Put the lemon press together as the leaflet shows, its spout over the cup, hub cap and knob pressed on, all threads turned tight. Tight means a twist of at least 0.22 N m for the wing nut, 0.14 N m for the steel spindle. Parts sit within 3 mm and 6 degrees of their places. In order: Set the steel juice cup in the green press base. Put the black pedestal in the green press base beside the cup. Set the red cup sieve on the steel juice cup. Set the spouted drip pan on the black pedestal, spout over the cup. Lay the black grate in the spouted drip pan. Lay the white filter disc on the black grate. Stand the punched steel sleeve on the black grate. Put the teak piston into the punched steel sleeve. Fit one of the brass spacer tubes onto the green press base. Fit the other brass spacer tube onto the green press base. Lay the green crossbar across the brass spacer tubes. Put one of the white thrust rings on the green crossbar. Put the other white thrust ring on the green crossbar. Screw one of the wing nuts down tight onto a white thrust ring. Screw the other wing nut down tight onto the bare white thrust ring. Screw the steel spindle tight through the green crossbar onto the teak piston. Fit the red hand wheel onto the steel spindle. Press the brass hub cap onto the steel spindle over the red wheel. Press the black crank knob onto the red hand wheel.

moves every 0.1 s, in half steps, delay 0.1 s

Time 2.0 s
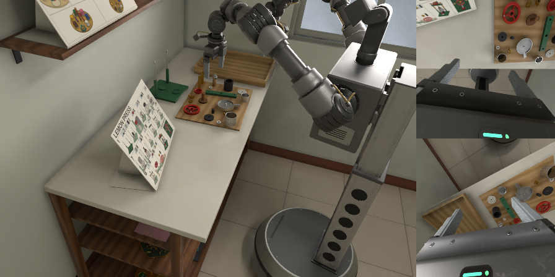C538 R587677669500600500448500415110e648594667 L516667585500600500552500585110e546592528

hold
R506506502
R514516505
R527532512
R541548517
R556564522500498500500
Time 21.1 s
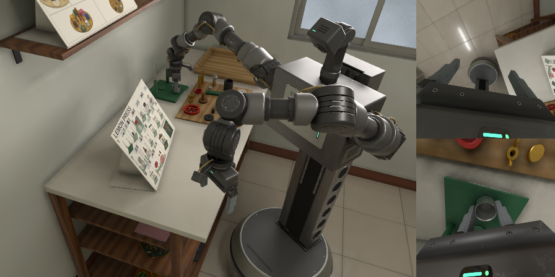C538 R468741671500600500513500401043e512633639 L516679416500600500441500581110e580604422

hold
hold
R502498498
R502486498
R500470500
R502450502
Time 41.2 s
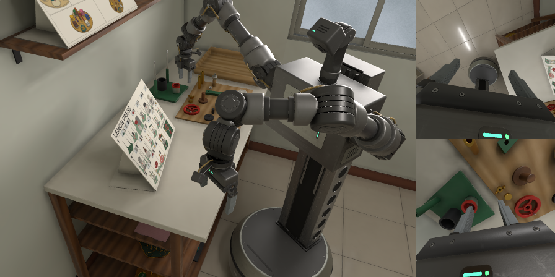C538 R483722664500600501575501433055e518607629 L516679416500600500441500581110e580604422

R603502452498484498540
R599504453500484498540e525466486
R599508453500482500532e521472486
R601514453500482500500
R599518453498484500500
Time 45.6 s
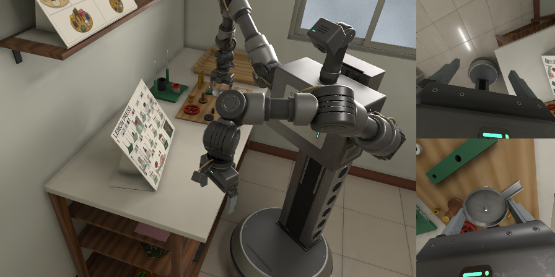C538 R527728643500600500590500456091e531596629 L516679416500600500441500581110e580605422

R399470543500512500500
R395472546500512500500
R397474546500512502500
R397474546500514502500
R399474545500514502500
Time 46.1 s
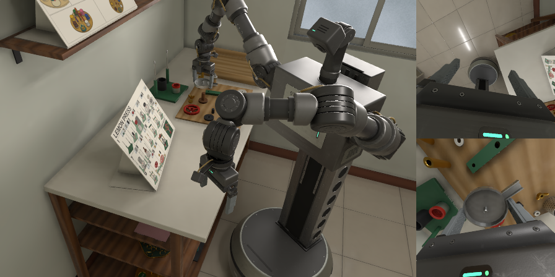C538 R500719655500600500584499446091e524598625 L516679416500600500441500581110e580604422

R399474545500512500500
R397474546500512500500
R395474546502514500500
R397474544502514502500
R399478543502512502500
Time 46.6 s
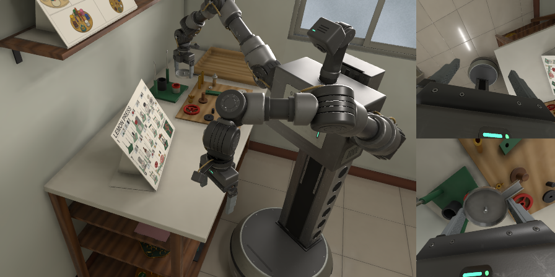C538 R476713666501600499578499437091e517605627 L516679416500600500441500581110e581604422

R403482543500510502500
R409492541500510502500
R420504536500510502500
R440514526502508502500
R459518519502506502500
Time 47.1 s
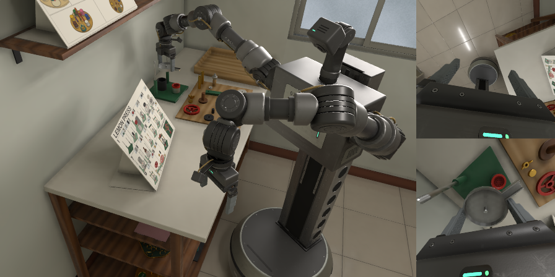C538 R453710676501600499571499430091e506625629 L516679416500600500441500581110e581604422

R477516512
R490514505
R498508500
hold
hold
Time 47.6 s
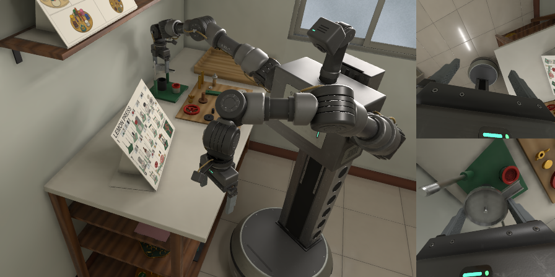C538 R447715679500600500569500428091e502636630 L516679416500600500441500581110e580604422

hold
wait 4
R502518500
R502540500
R502556502
R500554502
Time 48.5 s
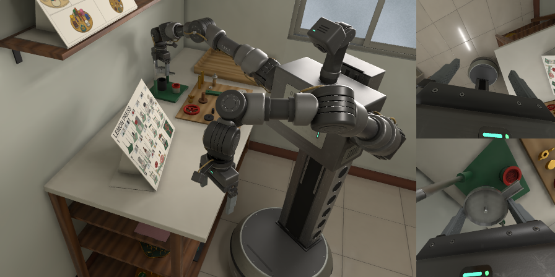C538 R447720679500600500569500428091e502638630 L516679416500600500441500581110e580604422

R502542500
R502526500
R502516498
R500512500
R500508500
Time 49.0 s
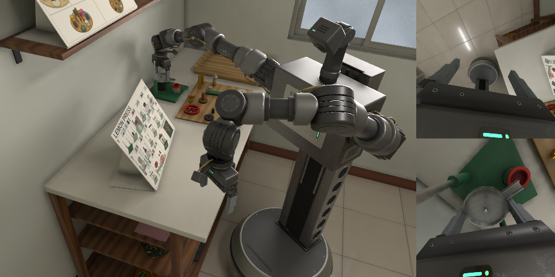C538 R447729679500600500569500428091e501645631 L516679416500600500441500581110e580604422

R500508500
hold
hold
hold
hold
R502500500500500500510
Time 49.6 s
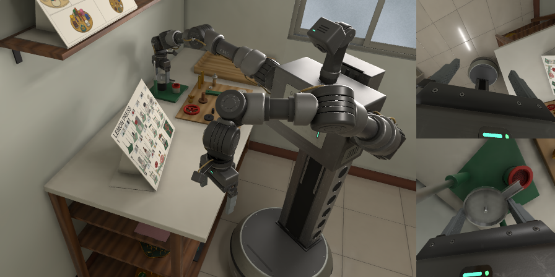C538 R447730679500600500569500428091e501646631 L516679416500600500441500581110e580604422

R502500500500500500509
hold
hold
R500492500
R500478500
R502458496
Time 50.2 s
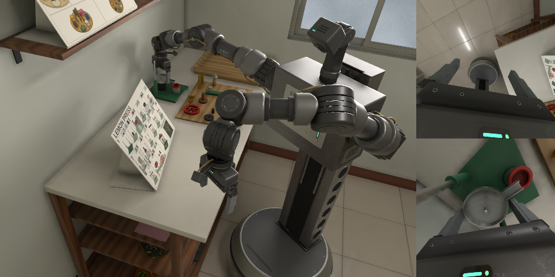C538 R447730679500600500569500428100e501645631 L516679416500600500441500581110e580604422

R505438492
R513426483
R526426474
R541438461500498498500
R556460448e534396477
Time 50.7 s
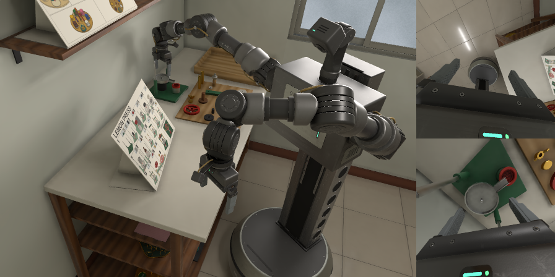C538 R449716676500600500569500428100e504630629 L516679416500600500441500581110e580604422

R568486435500498498500e536402473
R577508424500498500500e538414475
R580524420498496500468e537432481
R580530420e531448486
R580534420500496498500
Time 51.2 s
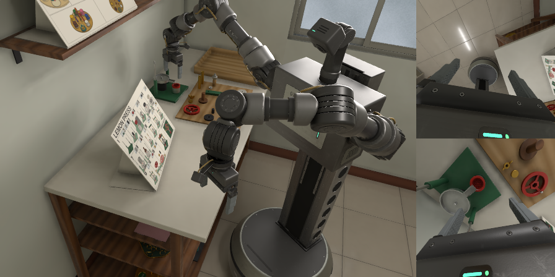C538 R466713660499600500571501430100e513607624 L516679416500600500441500581110e580605422

R580534418
R582534418
R582532418498498498500
R580532420498496498500e507486491
R578534418498496500500e501492492
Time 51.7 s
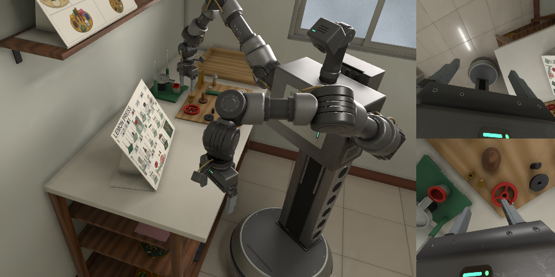C538 R487722639500600501573500431068e519598621 L516679416500600500441500581110e580604422

R578536418500496500500e496498494
R578534420e492508501
R575536426500498498500e484518505
R566538437498498498500e479530512
R551538450
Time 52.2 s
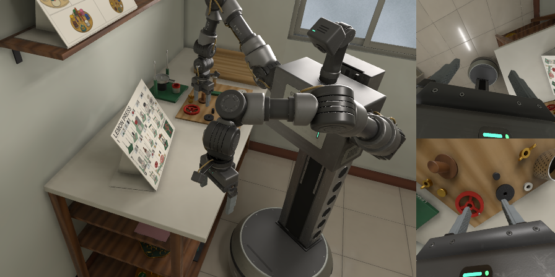C538 R506730619500600501574500433068e518599621 L516679416500600500441500581110e580604422

R535534463500498500500
R523528478
R511520489
R504512498
hold
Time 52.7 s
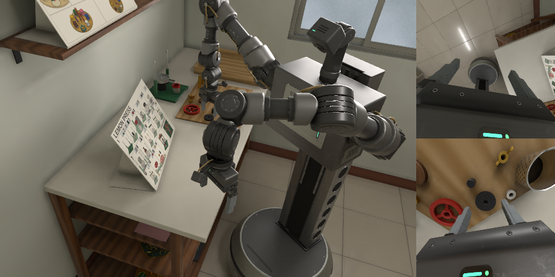C538 R515739611500600500575500434068e512608624 L516679416500600500441500581110e580604422

hold
hold
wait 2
R498514500
R498526502498500500500
R498530502
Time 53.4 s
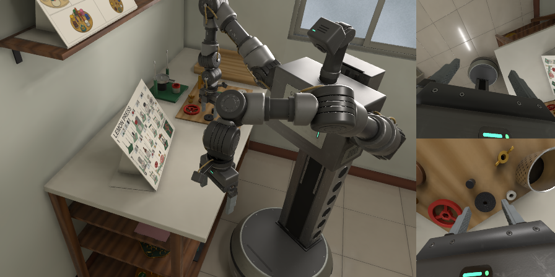C538 R515740611500600500575500434068e512609625 L516679416500600500441500581110e580604422

R500524500
R500518500
hold
R500504500
hold
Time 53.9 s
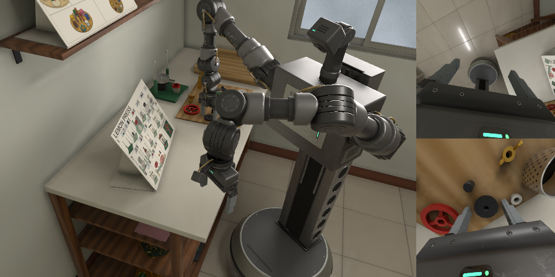C538 R514746611500600499575499434068e510615628 L516679416500600500441500581110e580604422

hold
hold
R502498498500500500460
R502498498500500500460
R500500500500500500460
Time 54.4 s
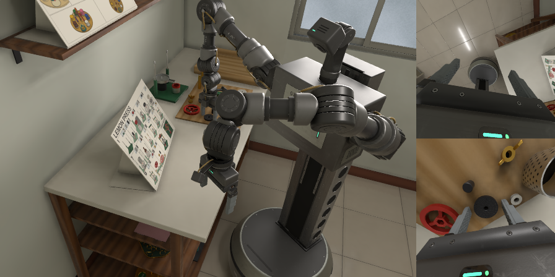C538 R515746611500600499575499434066e510615628 L516679416500600500441500581110e580604422

R500500500500500500460
R500500500500500500490
R500500500500500500490
R500498500500500500490
R500486502
R496472504
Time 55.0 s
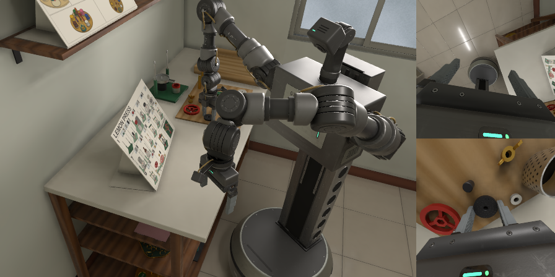C538 R514745611500600499575499434051e511614627 L516679416500600500441500581110e580604422

R489460511
R477450522
R465446537
R451444550
R438450563e523460478
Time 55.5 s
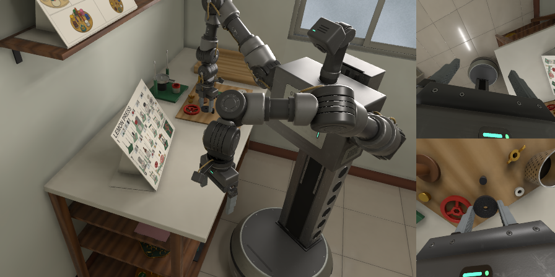C538 R508733618500600499575499434051e517601622 L516679416500600500441500581110e580604422

R429458569500498500500
R425464576
R423466576
R425466576
R425464576e488510501
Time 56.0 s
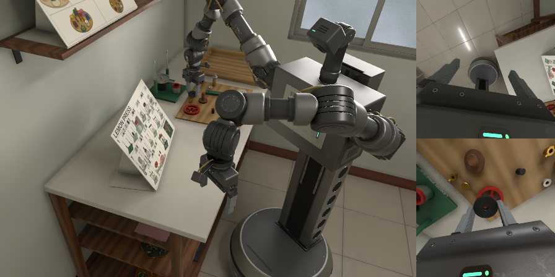C538 R489723637501600499576499435051e519598621 L516679416500600500441500581110e580604422

R425464576
R425466574
R423466576502498502500
R425464576
R425464576
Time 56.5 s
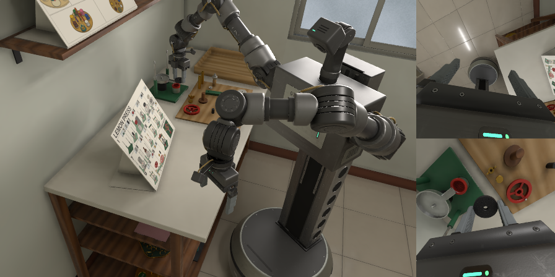C538 R472715654500600499577499436051e516603623 L516679416500600500441500581110e581604422

R425466574
R425472574
R427480571
R438492563
R449502550
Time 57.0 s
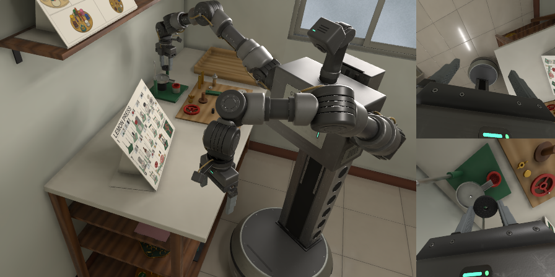C538 R453708672501600499577499436051e508617626 L516679416500600500441500581110e581604422

R464512535500498502500
R478516524
R489516513
R494512504
hold
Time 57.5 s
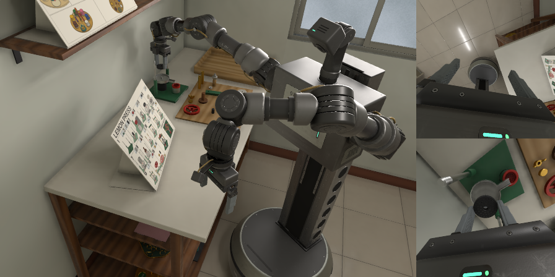C538 R447711679500600499577499436051e502634629 L516679416500600500441500581110e580604422

hold
hold
R502500500
hold
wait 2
R502522500
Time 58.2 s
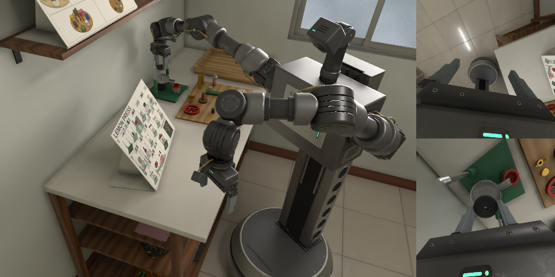C538 R447712679500600499577500436051e502635630 L516679416500600500441500581110e580604422

R502546498502500500500
R502562500
R500558500
R502542500
R500524500
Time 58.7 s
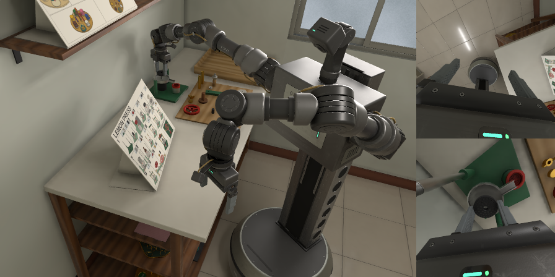C538 R447722679500600500577500436051e501640630 L516679416500600500441500581110e580604422

R500516498
R502518498
R500518500
R500514500
hold
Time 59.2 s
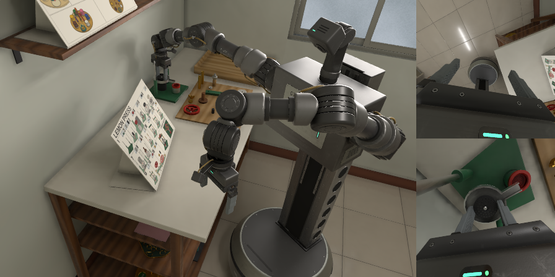C538 R447728679500600500577500436051e501645631 L516679416500600500441500581110e580604422

hold
hold
hold
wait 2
R500500500500500500510
R500500500500500500507
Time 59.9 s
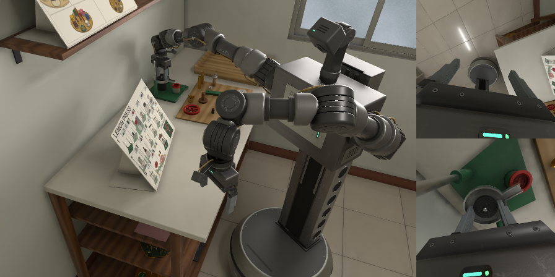C538 R447729679500600500577500436050e501645631 L516679416500600500441500581110e580604422

hold
hold
R500492500
R500478500
R506464498
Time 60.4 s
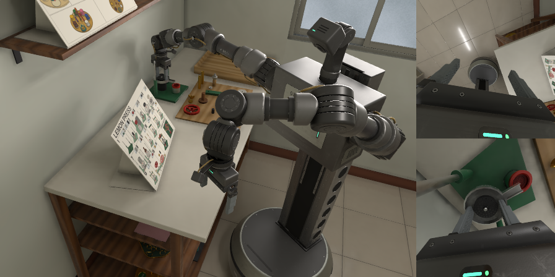C538 R447728679500600500577500436057e501644631 L516679416500600500441500581110e580604422

R520454495
R539452491
R561452488
R583462486e546398499
R603478487e552404498
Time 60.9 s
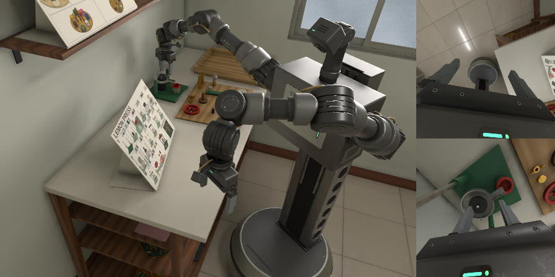C538 R458717676500600500577500437057e508623631 L516679416500600500441500581110e580604422

R615494486
R617504486
R617508488500500498511
R618510490
R618510492
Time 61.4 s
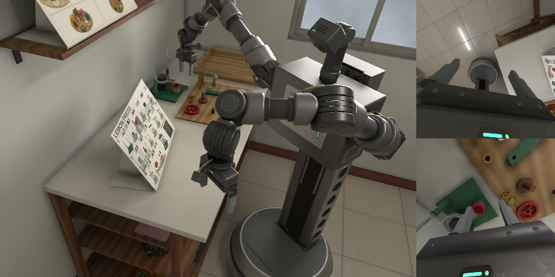C538 R485717673500600501577501436057e520608631 L516679416500600500441500581110e580604422

R620514495e540470505
R616516498e537478507
R616518502e537486511
R615520504e539492517
R617522508e538500521
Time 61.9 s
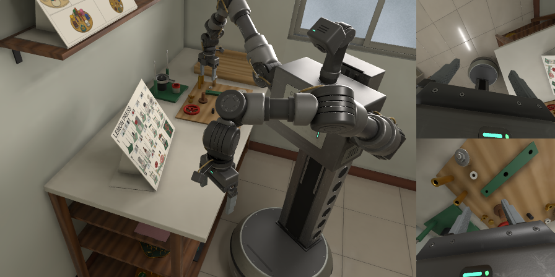C538 R515721673500600501577500436068e531601633 L516679416500600500441500581110e580604422

R615524510e538504523
R615526512e538512527
R615528514
R611530516
R603534515
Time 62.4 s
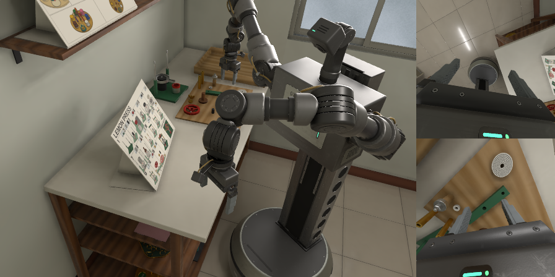C538 R546728676500600500577500436068e544604642 L516679416500600500441500581110e580605422

R589536516
R571536513
R551534510
R530528506
R514520503
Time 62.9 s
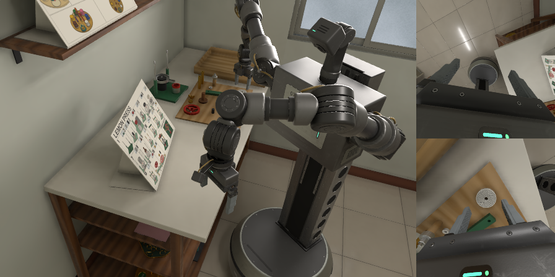C538 R562737679500600500577500436068e551611648 L516679416500600500441500581110e580605422

R504512500
hold
hold
hold
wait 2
R498514500
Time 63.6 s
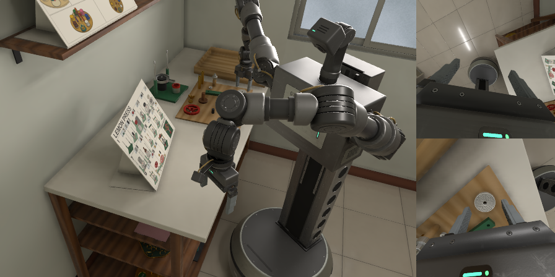C538 R563739679500600500577500436068e551613650 L516679416500600500441500581110e580605422

R498528502
R498532502
R500526502500502500500
R500518500
R502508500500500500500
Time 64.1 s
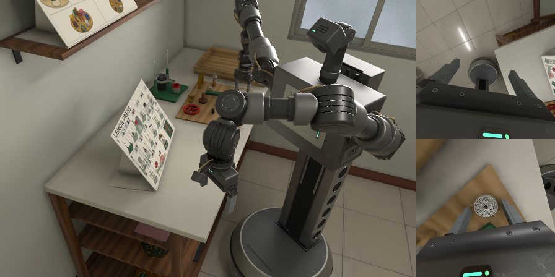C538 R563745679500600500577500436068e551618652 L516679416500600500441500581110e580604422

R500502498
hold
R500500500
hold
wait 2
R500500500500500500460
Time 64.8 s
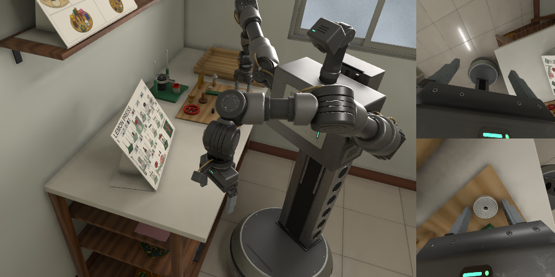C538 R563746679500600500577500436068e551619653 L516679416500600500441500581110e580605422

R500500500500500500460
R500500500500500500460
R500500500500500500460
R500496500500500500490
R500484500500500500490
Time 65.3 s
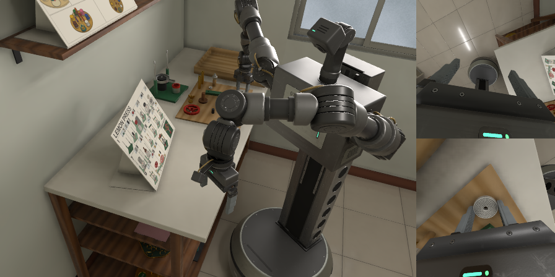C538 R563746679500600500577500436051e551619653 L516679416500600500441500581110e580604422

R498470500500500500490
R488454499
R472442498
R452434499
R432436499
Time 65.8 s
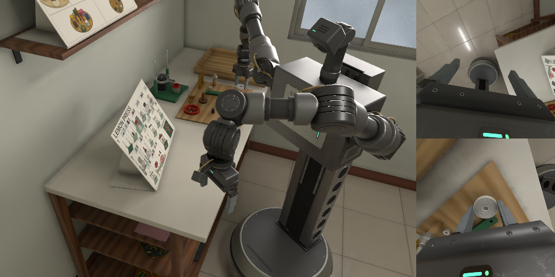C538 R559735679501600500577500436051e550612649 L516679416500600500441500581110e580604422

R412444500
R396456499
R388466500
R384470500
R382472500
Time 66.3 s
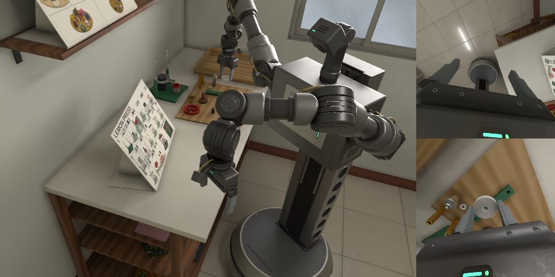C538 R535723679501600500577499436051e541602640 L516679416500600500441500581110e580604422

R384474498
R384474498
R384472500
R382472500
R382472500
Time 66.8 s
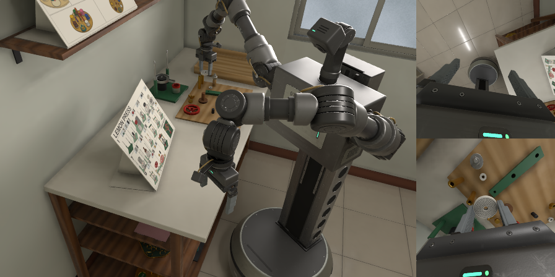C538 R502716679501600500577499436051e529603634 L516679416500600500441500581110e580604422

R384474498
R384472500
R384474500
R384474500
R386478498
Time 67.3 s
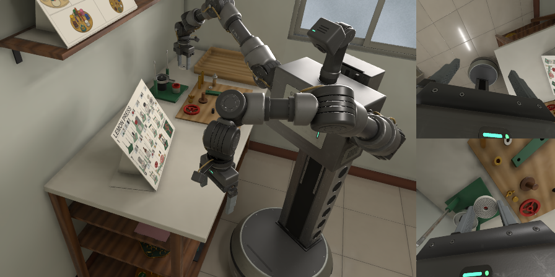C538 R472709679501600500577499436051e516612631 L516679416500600500441500581110e581604422

R390484498
R404496499
R420508500
R442516502
R462520501
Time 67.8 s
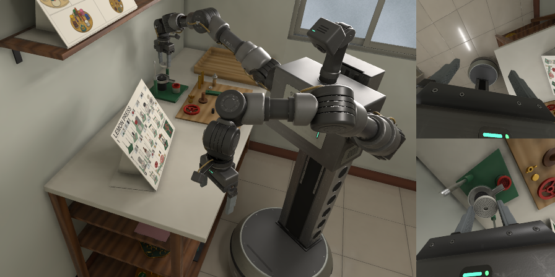C538 R450708679501600500577499436051e505626629 L516679416500600500441500581110e581604422

R480518499
R494514500
R500506500
hold
hold
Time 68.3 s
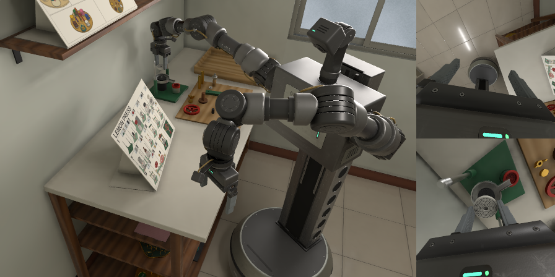C538 R447712679500600500577500436051e502635629 L516679416500600500441500581110e580604422

hold
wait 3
R500524500
R500550498
R502564498
R500558498500498502500
